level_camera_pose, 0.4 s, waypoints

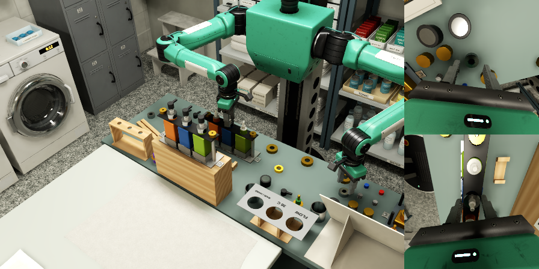R 39 1017 1269, 1 100 -1, -43 -1 -90, 42. L 438 1114 983, 0 100 0, -35 0 94, 52. Base. Camera 1162, -5 65 76, 100 7 0
R510754567501600499457499410042 L609778496500600500465500594052 B500500500

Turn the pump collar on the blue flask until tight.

R510754567501600499459500409030
